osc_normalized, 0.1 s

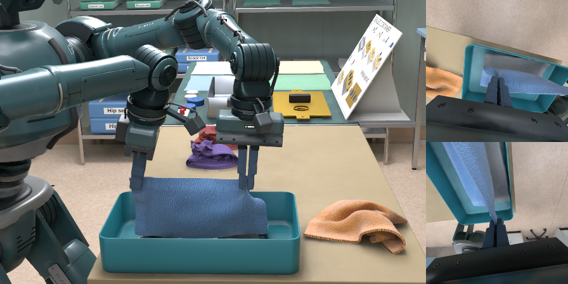R 361 -110 162, -24 5 -97, 36 -92 -14, 3. L 533 -31 155, -6 -2 -100, -93 -35 6, 4. Base. Camera 912 -1008 576, -39 86 -32, 91 40 -3

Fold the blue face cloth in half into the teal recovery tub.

[0.005, -0.012, -0.006, -0.007, -0.013, 0.004, 1.00, 0.008, -0.009, -0.006, 0.000, 0.000, 0.000, 0.99, 0.000, 0.000, 0.000]
